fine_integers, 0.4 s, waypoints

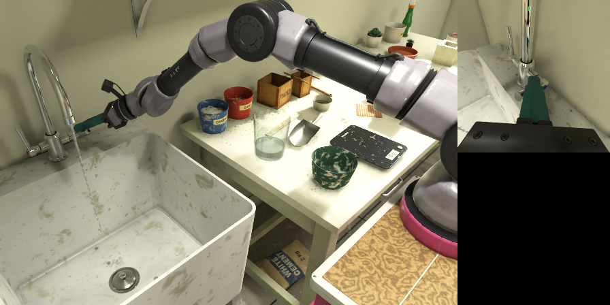R 1091 232 398, 63 67 -40, 73 -68 1, 0. Camera 153 536 966, 59 -55 -59, -68 -73 0
109117,23198,39839,-21267,-9284,-13947,0

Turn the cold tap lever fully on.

107002,24961,36795,-21255,-9331,-13715,0
